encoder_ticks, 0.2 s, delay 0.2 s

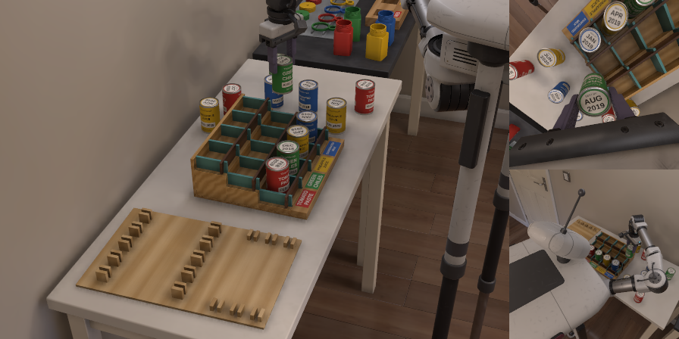R joints 49 113 -74 110 -63 96 -106, 657 89 215, 0 0 -100, 15 99 0, 53. Torso joints 594. Base. Camera -316 1442 1056, 51 -64 -57, -80 -60 -3
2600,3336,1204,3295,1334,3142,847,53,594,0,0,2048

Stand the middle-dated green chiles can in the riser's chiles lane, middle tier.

2443,3337,1195,3295,1333,3131,1002,43,594,0,0,2048
